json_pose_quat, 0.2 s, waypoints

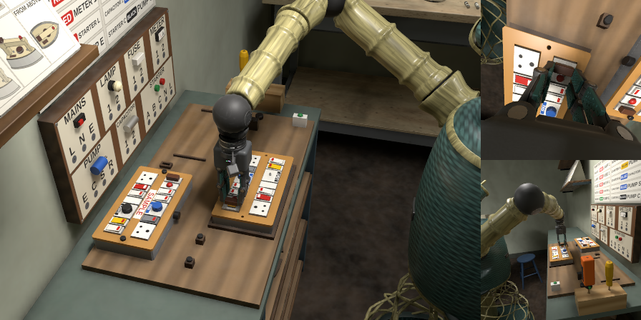R 633 79 98, 0 0 -100, 100 2 0, 33. Camera 329 1011 965, 23 -75 -62, -96 -29 -1
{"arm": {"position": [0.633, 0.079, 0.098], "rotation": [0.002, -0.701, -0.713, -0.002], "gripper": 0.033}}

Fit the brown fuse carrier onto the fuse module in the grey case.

{"arm": {"position": [0.634, 0.080, 0.096], "rotation": [0.001, -0.701, -0.713, -0.002], "gripper": 0.020}}
